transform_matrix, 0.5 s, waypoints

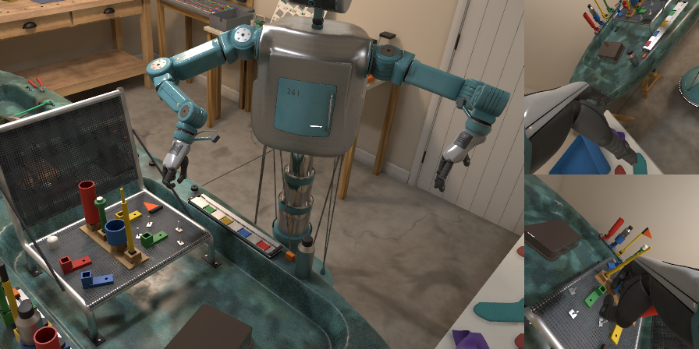R 496 -323 184, 6 1 -100, 95 -30 6, 7, tips 17 32 106, 18 63 107, 6 44 74. L 431 460 355, -23 20 -95, -73 61 31, 96, tips 15 12 123, 21 -106 124, 4 -106 125. Base. Camera 1650 159 1066, -82 -15 -55, -23 97 6
right matrix: 0.298 0.953 0.062 0.496 0.954 -0.299 0.008 -0.323 0.026 0.057 -0.998 0.184; gripper: 0.007; thumb: 0.017 0.032 0.106; index: 0.018 0.063 0.107; middle: 0.006 0.044 0.074
left matrix: -0.644 -0.729 -0.232 0.431 -0.765 0.613 0.198 0.460 -0.002 0.305 -0.952 0.355; gripper: 0.096; thumb: 0.015 0.012 0.123; index: 0.021 -0.106 0.124; middle: 0.004 -0.106 0.125
base: 0.000 0.000 0.000

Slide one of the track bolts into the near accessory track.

right matrix: 0.553 0.825 0.117 0.499 0.831 -0.556 -0.014 -0.322 0.053 0.105 -0.993 0.022
left matrix: -0.644 -0.728 -0.232 0.431 -0.765 0.613 0.198 0.460 -0.002 0.305 -0.952 0.355
